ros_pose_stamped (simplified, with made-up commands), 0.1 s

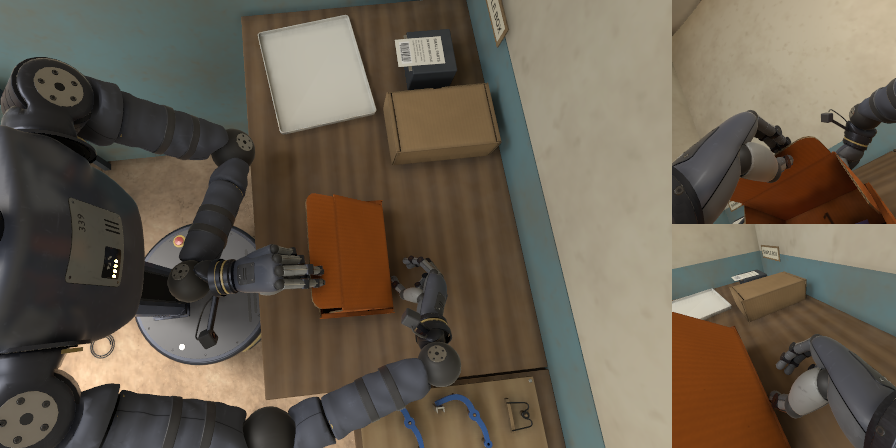R 632 -75 59, -44 51 -74, 76 65 0, 32, tips 15 23 124, 24 70 125, 6 70 125, -10 41 66, -21 39 59. L 449 -81 217, 89 -3 -45, -45 1 -89, 0, tips 14 -42 123, 23 -53 125, 5 -54 125, -10 -43 56, -22 -42 51. Base. Camera 474 -149 902, 3 23 -97, 99 -12 0
right_pose: {position: {x: 0.6320, y: -0.0747, z: 0.0592}, orientation: {x: -0.390, y: -0.848, z: -0.151, w: 0.326}}
right_gripper: {position: 0.0318}
right_thumb: {thumb_x: 0.0149, thumb_y: 0.0233, thumb_z: 0.1245}
right_index: {index_x: 0.0238, index_y: 0.0700, index_z: 0.1250}
right_middle: {middle_x: 0.0064, middle_y: 0.0701, middle_z: 0.1247}
right_ring: {ring_x: -0.0097, ring_y: 0.0408, ring_z: 0.0657}
right_little: {little_x: -0.0210, little_y: 0.0394, little_z: 0.0594}
left_pose: {position: {x: 0.4489, y: -0.0814, z: 0.2167}, orientation: {x: -0.595, y: 0.610, z: -0.377, w: 0.363}}
left_gripper: {position: 0.0000}
left_thumb: {thumb_x: 0.0141, thumb_y: -0.0420, thumb_z: 0.1232}
left_index: {index_x: 0.0234, index_y: -0.0534, index_z: 0.1249}
left_middle: {middle_x: 0.0048, middle_y: -0.0538, middle_z: 0.1247}
left_ring: {ring_x: -0.0100, ring_y: -0.0429, ring_z: 0.0561}
left_little: {little_x: -0.0220, little_y: -0.0416, little_z: 0.0508}
base: {forward: 0.0000, left: 0.0000, turn_left: 0.000}

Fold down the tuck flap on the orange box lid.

right_pose: {position: {x: 0.6320, y: -0.0745, z: 0.0592}, orientation: {x: -0.390, y: -0.848, z: -0.151, w: 0.326}}
right_thumb: {thumb_x: 0.0151, thumb_y: 0.0232, thumb_z: 0.1245}
right_index: {index_x: 0.0238, index_y: 0.0704, index_z: 0.1248}
right_middle: {middle_x: 0.0063, middle_y: 0.0706, middle_z: 0.1248}
right_ring: {ring_x: -0.0097, ring_y: 0.0408, ring_z: 0.0658}
right_little: {little_x: -0.0210, little_y: 0.0397, little_z: 0.0593}
left_pose: {position: {x: 0.4478, y: -0.0813, z: 0.2141}, orientation: {x: -0.575, y: 0.589, z: -0.408, w: 0.394}}
left_thumb: {thumb_x: 0.0191, thumb_y: -0.0729, thumb_z: 0.1062}
left_index: {index_x: 0.0192, index_y: -0.0349, index_z: 0.1157}
left_middle: {middle_x: 0.0048, middle_y: -0.0368, middle_z: 0.1147}
left_ring: {ring_x: -0.0102, ring_y: -0.0423, ring_z: 0.0559}
left_little: {little_x: -0.0215, little_y: -0.0417, little_z: 0.0511}
